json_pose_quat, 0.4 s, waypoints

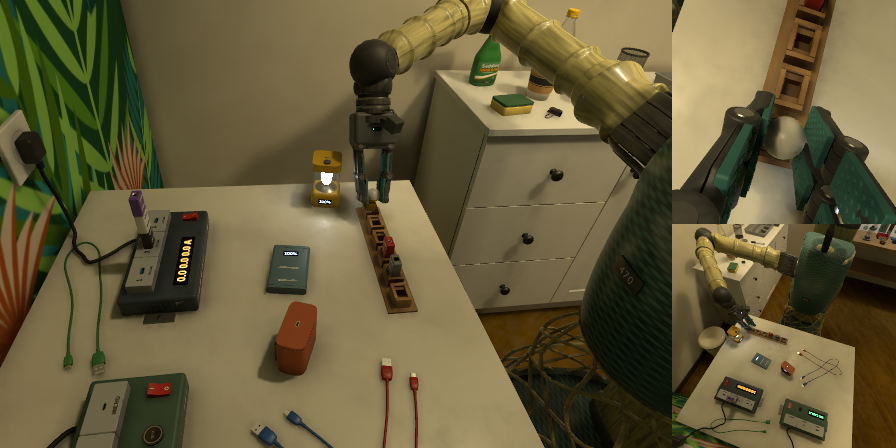R 560 -235 55, -5 46 -89, 99 12 1, 26. Base. Camera 673 436 517, -6 -78 -63, -100 2 6
{"arm": {"position": [0.560, -0.235, 0.055], "rotation": [0.177, -0.643, -0.728, -0.161], "gripper": 0.026}, "base": [0.000, 0.000, 0.000]}

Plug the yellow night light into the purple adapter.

{"arm": {"position": [0.562, -0.233, 0.108], "rotation": [0.175, -0.641, -0.729, -0.161], "gripper": 0.000}, "base": [0.001, 0.000, 0.000]}
